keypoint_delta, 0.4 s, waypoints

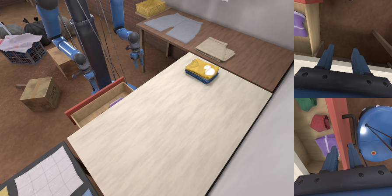R -409 800 754, 18 97 -18, -67 26 70, 28. L -75 755 931, 12 98 -12, 72 0 69, 46. Base. Camera 1566, -1 78 62, 100 2 0

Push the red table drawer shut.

R465560532520483478523495475 L501500500498500499498499500 B501500500
